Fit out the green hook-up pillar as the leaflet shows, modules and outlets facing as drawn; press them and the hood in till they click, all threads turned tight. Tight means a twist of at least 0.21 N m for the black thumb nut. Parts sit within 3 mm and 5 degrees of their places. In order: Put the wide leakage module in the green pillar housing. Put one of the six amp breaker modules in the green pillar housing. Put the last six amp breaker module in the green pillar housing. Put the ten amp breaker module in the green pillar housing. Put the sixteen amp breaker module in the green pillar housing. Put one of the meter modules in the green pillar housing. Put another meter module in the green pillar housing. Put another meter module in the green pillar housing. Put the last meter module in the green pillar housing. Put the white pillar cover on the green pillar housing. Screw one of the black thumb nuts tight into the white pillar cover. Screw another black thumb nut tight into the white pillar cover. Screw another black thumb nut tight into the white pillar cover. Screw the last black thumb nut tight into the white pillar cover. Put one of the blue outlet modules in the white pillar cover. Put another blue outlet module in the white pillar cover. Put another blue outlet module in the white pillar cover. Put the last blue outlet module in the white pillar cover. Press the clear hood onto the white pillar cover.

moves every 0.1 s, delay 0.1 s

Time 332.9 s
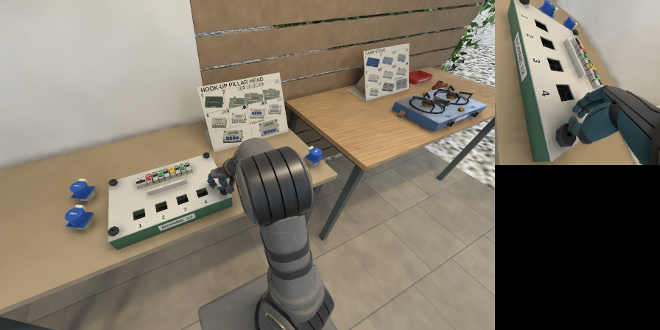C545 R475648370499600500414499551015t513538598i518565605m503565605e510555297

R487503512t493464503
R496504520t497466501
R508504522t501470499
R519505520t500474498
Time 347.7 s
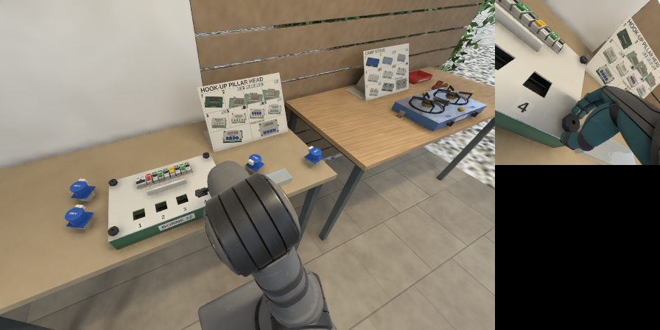C545 R480649369501600500484500599034t512516604i518563605m504563605e503554284

hold
R500500501500501500500t500505500i500495500m500495500
hold
R500500501500502500500i500494500m500495500
R501500500500504500500t500503500i500494500m500495500
R501500500500508500500t500498500i500494500m500495500
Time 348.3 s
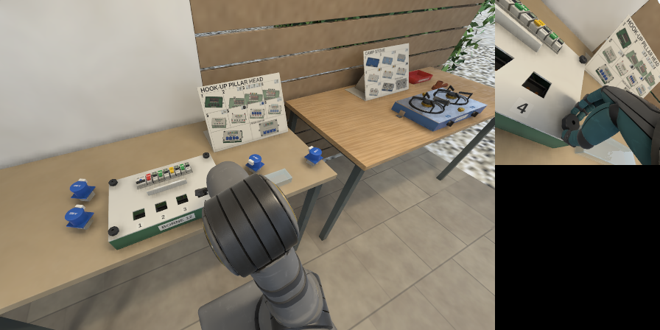C545 R480649369501600500486500599025t512520604i518557605m504558605e502555283

R501500500500515500500i500499500m500495500
R501501500500528500500m500495500
R500500500500542500500t501505499i500494498m500498499
R500499501501552500500t502516496i499487496m500496497
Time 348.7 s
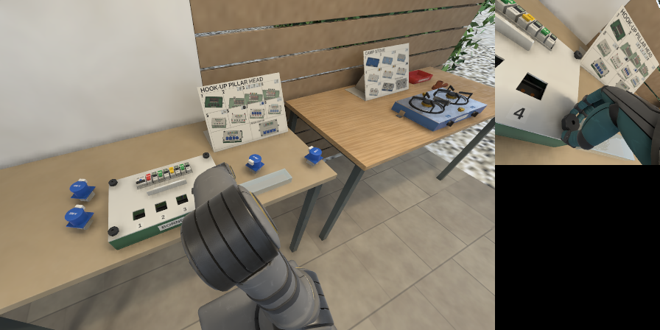C545 R480649369501600500500500600024t512518604i518556606m504554606e495557280

R499499500501557500500t503525493i499481494m500492496
R500499500501558500500t503526491i498481493m500490496
R501499499501559500500
R501499499501559500500t508524492i498482493
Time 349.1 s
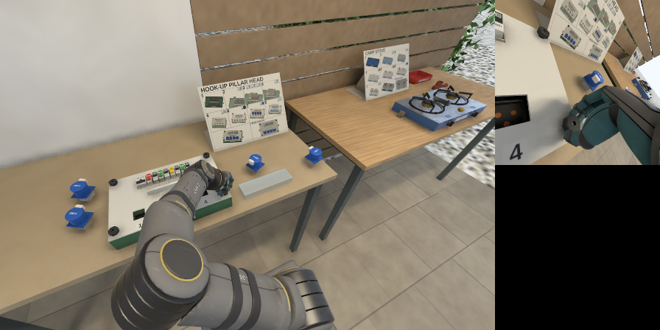C545 R480649370500600500562500579019t508522603i518553605m503554605e471578274

R501499499501559500500m501490496
R500499499500559500500t512524492
R500500499500560500500
R500499499499560500500t515523492
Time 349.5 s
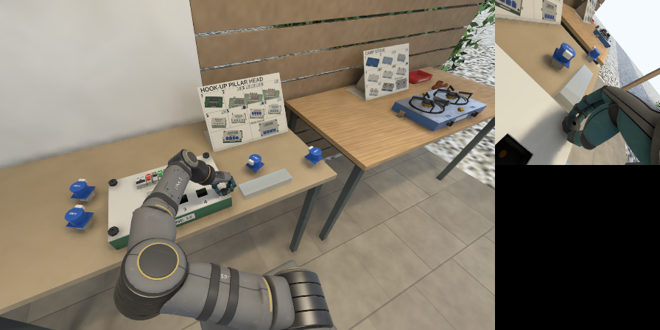C545 R480649370500600501594499534017t504524603i519552605m504554605e465588281

R500499499499558500500t517523492
R499499500499548500500
R499499500500536500500t521523492i497483493m500489495
R500500500500488500500
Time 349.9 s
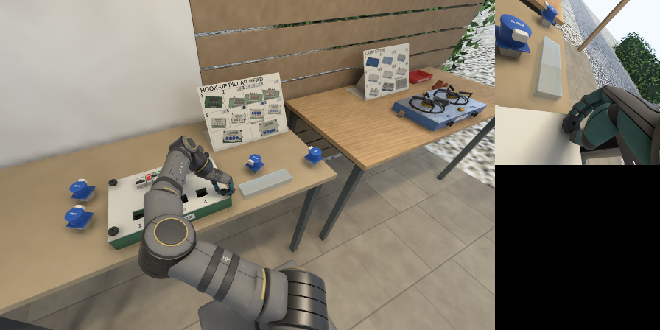C545 R480649369501600501596499473014t501526602i520552605m504554605e465595296

Rt524522491
R500499500
hold
Ri497481492m500492497
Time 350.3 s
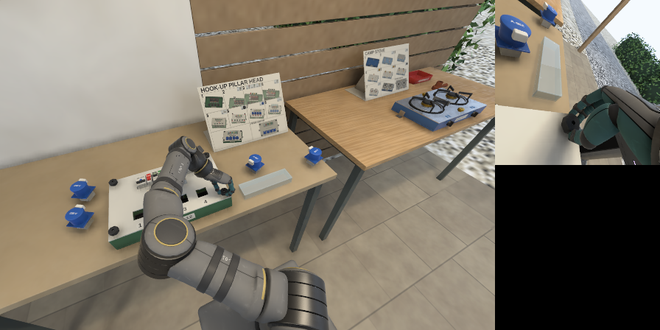C545 R480649369502600501598498482016t505525603i519553606m503552605e465594294

Rt512513496i498489496m500496498
Rt501501500i500499500m500499500
R500498502t500499500i501500500m501501500
Ri501500500m500503500
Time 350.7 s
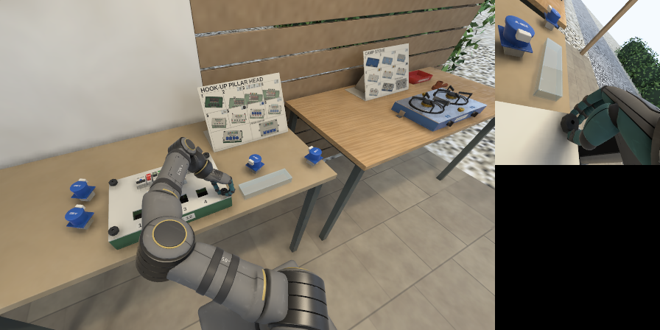C545 R480649369502600501599498483017t505524603i518555606m503552604e465594294

R501496503t501498500i501501499m500503500
R501494502t501497500i501501499m500503500
R501488502t504492501i500507499m500509500
R501480501t507488501i499510500m501513500
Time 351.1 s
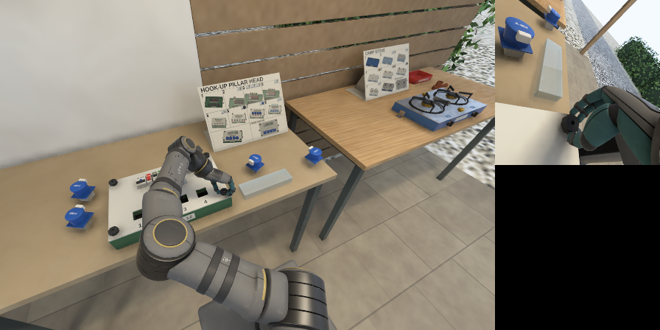C545 R480648369502600501598499483022t504521603i519557605m503556605e465593294

R501477501t507492501i499508500m500509500
R501483500t505496501i499504500m500504500
Rt503500500
Rt501501500
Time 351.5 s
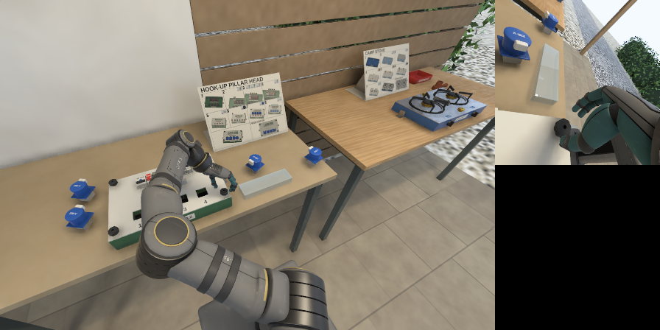C545 R480642369501600501599499483042t511512604i518566605m503566605e466591294

Rt501501500
R501499501
hold
R501497501500499500500t500495500i500505500m500505500
R502493502500496500500t500489500i500511500m500511500
R504490506500489500500t500486500i500513500m500513500e500496494
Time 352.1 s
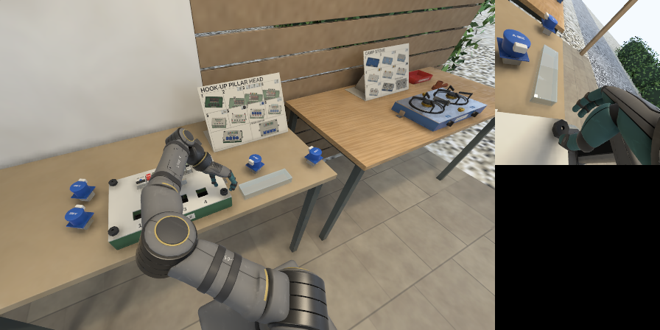C545 R480642369501600501599499483042t513512604i518567605m503567605e467590294

R508492512500477501500e500493489
R511495517500467501500
R514498520500461500500
R515499521500458500500
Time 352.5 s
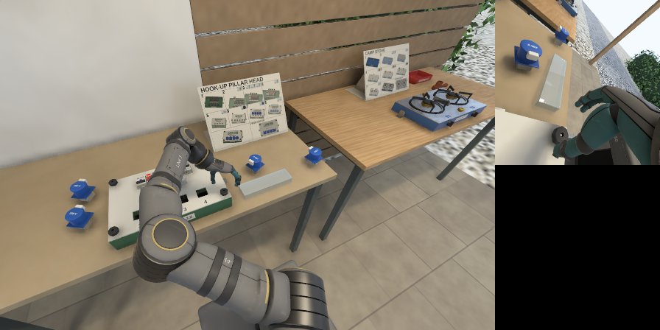C545 R482639372500600501600500503068t512499604i518579605m503579605e467588291

R515499522500456500500
R514499521500456500500
R514499521501456500500
R515500522501456499500
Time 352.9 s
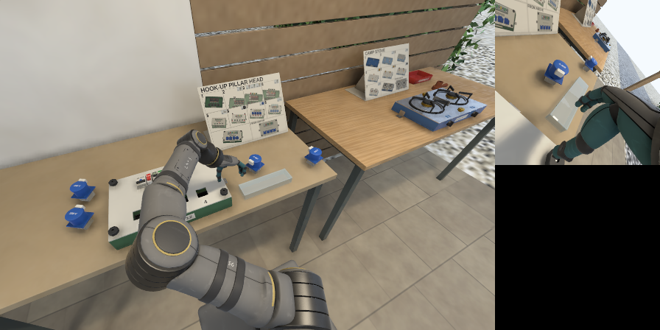C545 R486639379500600500588500547069t512498604i518580605m503580605e470581286

R515500522501456499500
R515500522500456500500
R515500522500456500500
R515500522500457500500
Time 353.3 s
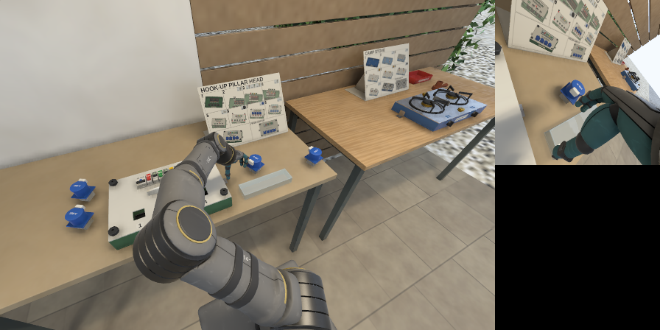C545 R491639387500600500551500586069t512498604i518580605m503580605e483567289

R513500521501459501500
R512499519501462501500
R511497517501466501500
R510496516502469501500
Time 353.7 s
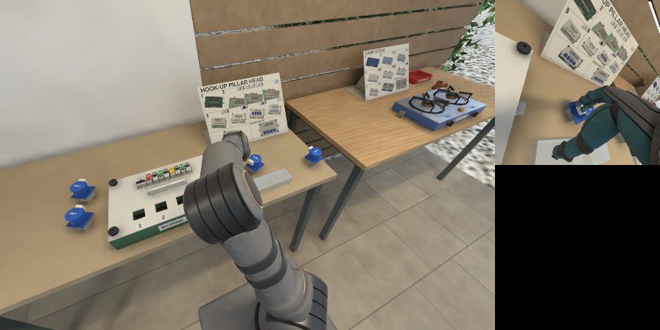C545 R495640392500600499514501599069t512498604i518580605m503580605e496560295

R509495515501472501500
R509496515501473501500
R510497515501472500500
R510498516501470501500
